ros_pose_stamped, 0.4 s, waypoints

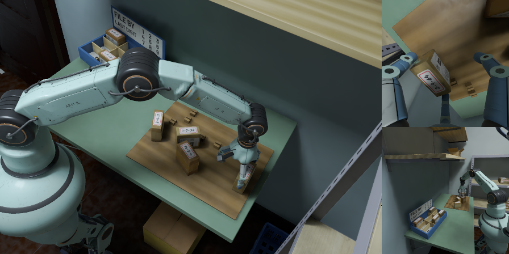R 345 -547 81, 0 -1 -100, 85 52 0, 121, tips 0 -69 147, 59 34 147, -60 34 147. Base. Camera -302 -671 1047, 57 28 -78, 53 -85 8
pose: {position: {x: 0.3454, y: -0.5473, z: 0.0812}, orientation: {x: 0.488, y: 0.873, z: -0.002, w: 0.002}}
gripper: {position: 0.1215}
thumb: {thumb_x: 0.0000, thumb_y: -0.0689, thumb_z: 0.1470}
index: {index_x: 0.0595, index_y: 0.0341, index_z: 0.1468}
middle: {middle_x: -0.0596, middle_y: 0.0343, middle_z: 0.1468}
base: {forward: 0.0000, left: 0.0000, turn_left: 0.000}

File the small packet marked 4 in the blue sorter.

pose: {position: {x: 0.3453, y: -0.5470, z: 0.0797}, orientation: {x: 0.488, y: 0.873, z: -0.002, w: 0.003}}
gripper: {position: 0.1055}
thumb: {thumb_x: 0.0000, thumb_y: -0.0629, thumb_z: 0.1470}
index: {index_x: 0.0505, index_y: 0.0291, index_z: 0.1468}
middle: {middle_x: -0.0506, middle_y: 0.0293, middle_z: 0.1468}
base: {forward: 0.0000, left: -0.0001, turn_left: 0.000}
